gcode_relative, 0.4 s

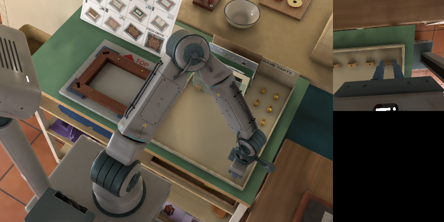R 348 -289 30, 0 0 -100, -100 0 0, 22. Base. Camera -280 -302 1319, 47 23 -85, 49 -87 4

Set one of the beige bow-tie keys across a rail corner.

G91 G1 X8.9 Y34.6 Z51.7 A-0.5 B-0.3 C2.3 S13.1
